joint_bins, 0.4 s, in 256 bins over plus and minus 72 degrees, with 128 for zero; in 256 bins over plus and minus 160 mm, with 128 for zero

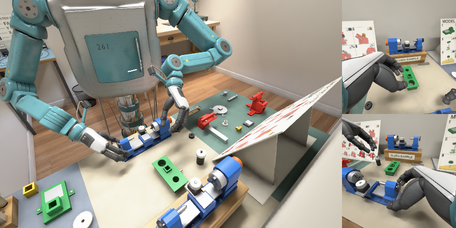R joints 17 34 -42 104 57 -39 27, 397 -51 54, -21 63 -74, 95 33 1, 65, tips 15 7 125, 21 86 126, 4 87 125. L joints 34 47 -65 130 0 -71 121, 438 122 142, 32 -56 -77, -87 -50 0, 27, tips 15 -25 124, 24 -68 125, 7 -68 125. Torso joints 364. Base. Camera 833 23 503, -77 21 -61, 29 96 -3

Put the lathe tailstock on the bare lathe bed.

135 137 136 147 132 112 143 201 128 125 128 128 132 128 128 132 128 128 128 128 128 128 128 128 73 128 128 128 128 128 128 128 128 128 128 128 128 128
